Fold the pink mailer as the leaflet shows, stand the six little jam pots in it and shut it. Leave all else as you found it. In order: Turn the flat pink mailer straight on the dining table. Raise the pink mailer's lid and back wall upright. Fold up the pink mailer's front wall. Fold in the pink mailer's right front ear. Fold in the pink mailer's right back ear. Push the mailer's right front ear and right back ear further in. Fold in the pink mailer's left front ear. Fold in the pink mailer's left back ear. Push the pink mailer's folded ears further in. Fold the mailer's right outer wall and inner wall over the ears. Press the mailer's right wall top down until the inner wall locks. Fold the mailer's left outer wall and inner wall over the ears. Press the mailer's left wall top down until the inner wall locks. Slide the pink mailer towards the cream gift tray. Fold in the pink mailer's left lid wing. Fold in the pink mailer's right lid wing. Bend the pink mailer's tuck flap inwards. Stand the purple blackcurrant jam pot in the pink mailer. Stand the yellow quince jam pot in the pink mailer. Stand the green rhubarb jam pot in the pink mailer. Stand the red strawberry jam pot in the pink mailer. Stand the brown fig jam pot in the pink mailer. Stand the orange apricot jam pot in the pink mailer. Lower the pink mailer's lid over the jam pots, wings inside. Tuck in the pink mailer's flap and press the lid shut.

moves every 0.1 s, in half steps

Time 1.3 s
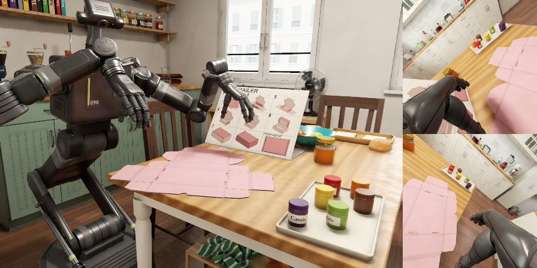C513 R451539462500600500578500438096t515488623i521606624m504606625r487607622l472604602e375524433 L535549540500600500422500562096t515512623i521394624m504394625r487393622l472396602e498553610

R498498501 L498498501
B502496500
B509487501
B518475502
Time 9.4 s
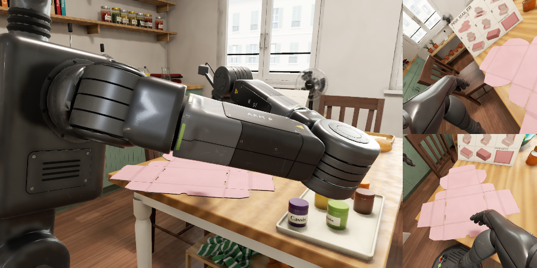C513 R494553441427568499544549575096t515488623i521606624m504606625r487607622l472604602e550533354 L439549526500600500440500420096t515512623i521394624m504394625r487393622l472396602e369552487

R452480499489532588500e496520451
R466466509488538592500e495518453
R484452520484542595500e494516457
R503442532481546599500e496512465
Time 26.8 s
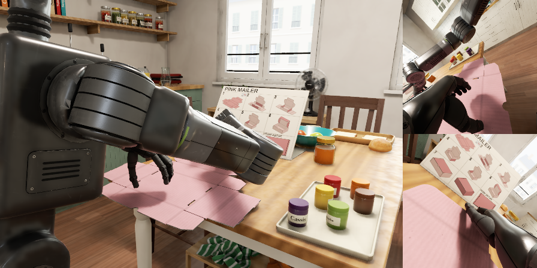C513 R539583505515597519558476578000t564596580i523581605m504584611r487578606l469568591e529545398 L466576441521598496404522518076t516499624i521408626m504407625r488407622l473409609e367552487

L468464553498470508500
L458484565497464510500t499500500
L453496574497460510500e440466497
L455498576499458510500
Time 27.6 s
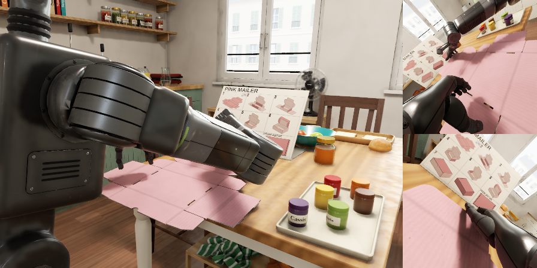C513 R539583505515597519558476578000t564596580i523581605m504584611r487578606l469568591e529545398 L449573469509600500406509466077t515499624i521408626m504407625r488407622l473409609e349540486

L455500576497458510500
L455500574499460510500
L456506572499462510500
L462516566499464510500
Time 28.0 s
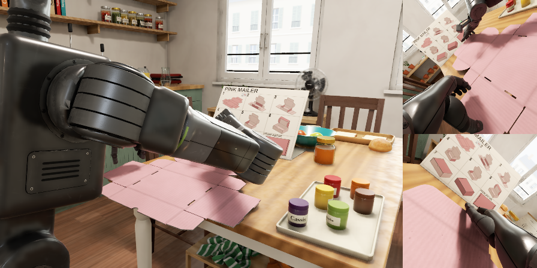C513 R539583505515597519558476578000t564596580i523581605m504584611r487578606l469568591e529545398 L441575484503600500418502443077t515499624i521408626m504407625r488407622l473409609e342536484

L472532546500474508500
L484544525501484504500
L493552508
L500548500e499510496
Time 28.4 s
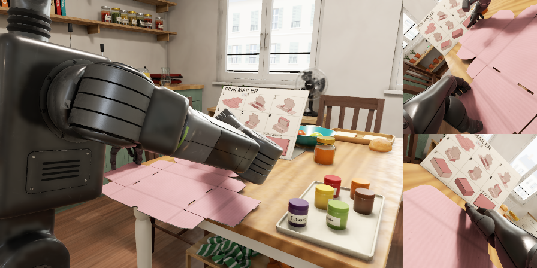C513 R539583505515597519558476578000t564596580i523581605m504584611r487578606l469568591e529545398 L438583489500600500424500435077t515499624i521408626m504407625r488407622l473409609e340537482

L501532498
hold
hold
Ri499499500
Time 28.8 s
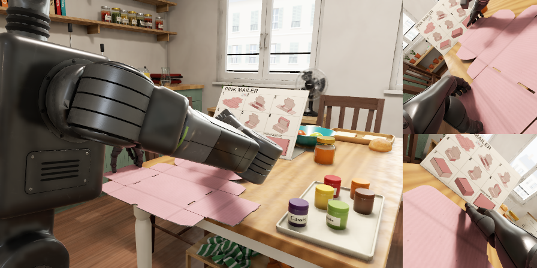C513 R539583505515597519558476578000t564596580i523581605m504584611r487578606l469568591e528545398 L438585489500600501424501435077t515500624i521408626m504408625r488407622l473409609e340537482

hold
Lt500498500
Lm500499501
R500496500 Lt501497500
hold
Ri501500500
R498496499 Lt501496501m500498502
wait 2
R493470490 L497514495498500501500
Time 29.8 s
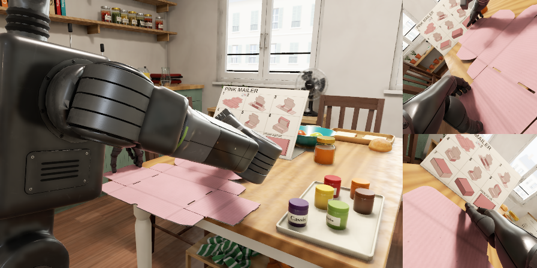C513 R539583505515597519558476578000t564596580i523580605m504584611r487578606l469568591e528545398 L438584489501600501424501435077t515500624i521408626m504408625r488407622l473409608e340537482

R483444478 Lt501496501
R478416469 Lt501495501
R477410466e526466489 Lm500497501
R475404465497502503500
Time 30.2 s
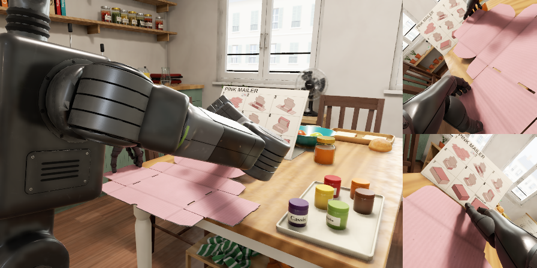C513 R535570501515597519558476577000t564596580i523581605m504584611r487578606l469568591e532542396 L438584489501600501424501435077t515500625i521408626m504408625r488407622l473409608e340537482

R473406465494502505500
R472420467493502504500i499499500 Lt501495500
R477438470493500504500
R487462481
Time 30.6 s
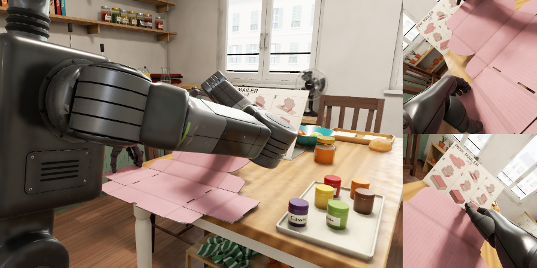C513 R530555494512598515560480578000t564596580i523581605m504584611r487578606l469568591e535535396 L438584489501600501424501435077t515499624i521408626m504408625r488407622l473409608e340537482

hold
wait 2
Lt502495501
hold
hold
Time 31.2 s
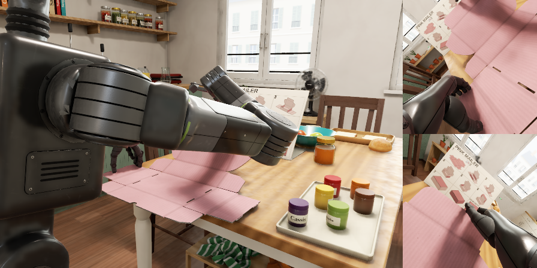C513 R529553494512598515560481578000t564596580i523581605m504584611r487578606l469568591e535534396 L438584489501600501424501435077t515499624i521408626m504407625r488407622l473409608e340537482

R501500498i501499500e501494498
Re497490495 L499516498e502500494
R501500498i500499499e495486494 Lt502494501m499498501e500496492
Re492486493 Le500492492
